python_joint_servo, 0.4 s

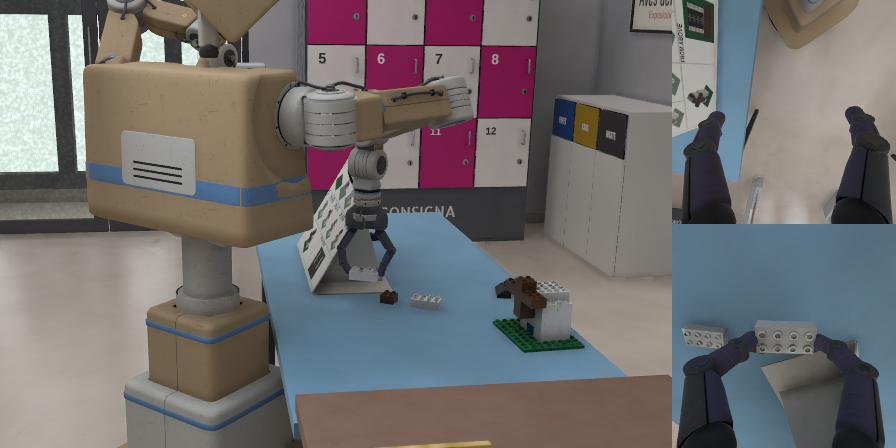R joints 96 20 -112 114 -69 -5 72, 323 -168 88, 1 0 -100, -35 94 0, 56, tips 0 -35 145, 0 38 146. L joints 140 35 -115 128 -69 33 150, 308 241 294, 0 0 -100, -86 50 0, 126, tips 0 75 146, 0 -73 147. Torso joints 480. Base. Camera -1144 -1106 629, 80 55 -24, 57 -82 1
right.servo_j([1.681, 0.351, -1.957, 1.993, -1.209, -0.080, 1.259])
right.gripper.move(0.056)
right.move_thumb(0.000, -0.035, 0.145)
right.move_index(0.000, 0.038, 0.146)
left.servo_j([2.436, 0.604, -2.013, 2.229, -1.211, 0.569, 2.619])
left.gripper.move(0.126)
left.move_thumb(0.000, 0.075, 0.146)
left.move_index(0.000, -0.073, 0.147)
torso.move(0.480)
base.move(0.000, 0.000, 0.000)

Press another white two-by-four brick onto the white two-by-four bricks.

right.servo_j([1.825, 0.707, -2.012, 2.077, -1.232, 0.011, 1.289])
right.gripper.move(0.042)
right.move_thumb(0.000, 0.000, 0.133)
right.move_index(0.000, -0.014, 0.123)
left.servo_j([2.433, 0.604, -2.013, 2.230, -1.210, 0.566, 2.620])
torso.move(0.481)
